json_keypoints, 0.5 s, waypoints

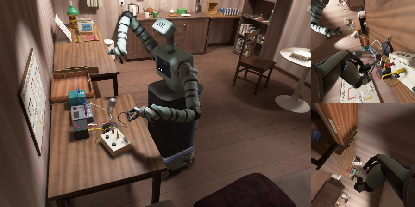R 370 -325 326, -57 -69 -44, 76 -65 4, 16, tips 14 20 91, 14 59 92, 5 36 62. L 577 322 192, 78 -29 -55, 28 95 -11, 4, tips 15 -27 90, 16 -48 92, 5 -38 52. Base. Camera 1014 1300 998, -45 -70 -55, -85 52 4
{"right": {"points": [438.4, -242.1, 379.3, 356.8, -313.9, 325.5, 383.8, -337.0, 327.0], "thumb": [14.1, 19.6, 90.5], "index": [14.4, 59.3, 91.5], "middle": [5.0, 36.2, 62.1]}, "left": {"points": [483.3, 357.6, 258.0, 580.5, 333.5, 190.8, 573.8, 311.0, 193.4], "thumb": [15.4, -27.1, 89.8], "index": [16.1, -48.4, 91.6], "middle": [5.5, -38.4, 52.0]}, "base": [0.0, 0.0, 0.000]}

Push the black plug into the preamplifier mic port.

{"right": {"points": [438.7, -242.1, 379.2, 357.1, -313.9, 325.3, 384.1, -337.0, 326.9], "index": [14.4, 59.2, 91.5], "middle": [5.0, 36.9, 61.5]}, "left": {"points": [531.4, 401.4, 193.0, 633.6, 370.4, 137.2, 626.0, 351.9, 137.3], "thumb": [17.4, -46.1, 78.8], "index": [19.1, -30.4, 78.6], "middle": [5.5, -38.4, 52.9]}, "base": [0.0, -0.1, 0.000]}
